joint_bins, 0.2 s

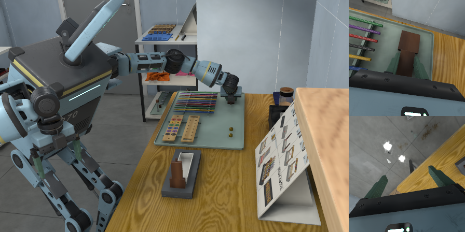R joints 140 74 -86 129 -73 103 -108, 379 -329 233, 0 0 -100, 25 97 0, 110. L joints 115 61 -114 45 63 -74 -71, 472 784 22, -24 66 -71, 94 35 1, 37. Torso joints 322. Base. Camera 1135 -871 804, -48 76 -45, 86 51 -5

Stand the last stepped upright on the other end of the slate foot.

128 128 128 128 128 128 128 255 129 129 128 129 127 127 128 0 128 128 128 128
